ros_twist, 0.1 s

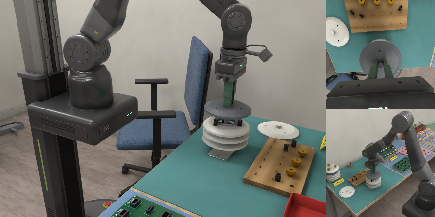R 525 49 161, 0 0 -100, -5 -100 0, 16. Base. Camera 745 -754 480, -44 81 -39, 88 47 0

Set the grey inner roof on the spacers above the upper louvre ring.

twist: {linear: {x: -0.005, y: 0.001, z: -0.047}, angular: {x: 0.00, y: 0.00, z: 0.00}}
gripper: {position: 0.011}
cmd_vel: {linear: {x: 0.000, y: 0.000}, angular: {z: 0.00}}
